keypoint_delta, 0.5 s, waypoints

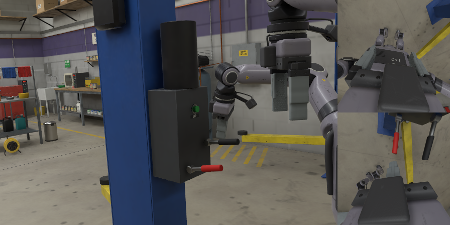R 160 244 1097, -8 96 28, 39 -23 89, 0. L 213 96 612, 0 100 0, 3 0 100, 94. Camera 1401, -1 15 99, 100 6 0

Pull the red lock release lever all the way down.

R478573538493494523497492520 L500500500
